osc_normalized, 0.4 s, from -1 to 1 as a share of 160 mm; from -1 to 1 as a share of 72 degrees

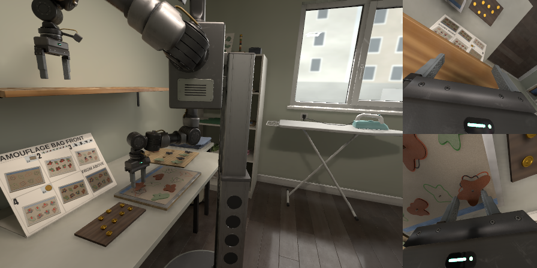R 320 -45 57, 0 0 -100, 50 87 0, 51. L 550 100 540, 0 0 -100, 0 100 0, 110. Base. Camera 14 881 524, 1 -97 -23, -100 -2 2

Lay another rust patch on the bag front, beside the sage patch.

[-0.003, 0.004, -0.042, 0.000, 0.000, 0.000, 0.25, 0.000, 0.000, 0.000, 0.000, 0.000, 0.000, -1.00, 0.000, 0.000, 0.000]
